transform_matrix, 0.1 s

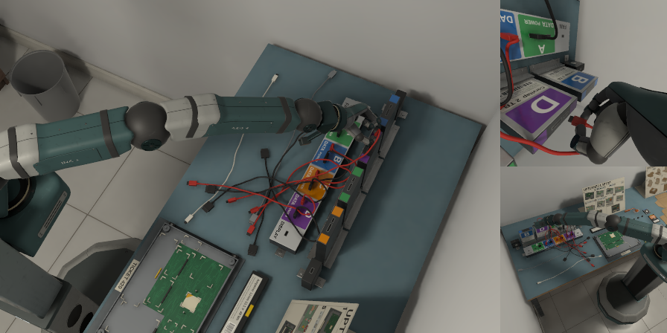R 562 -699 178, -10 -82 -57, 99 -2 -15, 3, tips 18 33 107, 19 57 109, 6 45 62. Base. Camera -166 -761 1431, 38 23 -89, 39 -92 -7
matrix: -0.116 0.988 -0.103 0.562 0.574 -0.018 -0.818 -0.699 -0.810 -0.154 -0.565 0.178; gripper: 0.003; thumb: 0.018 0.033 0.107; index: 0.019 0.057 0.109; middle: 0.006 0.045 0.062
base: 0.000 0.000 0.000

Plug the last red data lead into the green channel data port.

matrix: -0.113 0.988 -0.101 0.563 0.574 -0.018 -0.819 -0.699 -0.811 -0.150 -0.565 0.173; gripper: 0.000; thumb: 0.018 0.038 0.105; index: 0.019 0.051 0.106; middle: 0.006 0.044 0.063
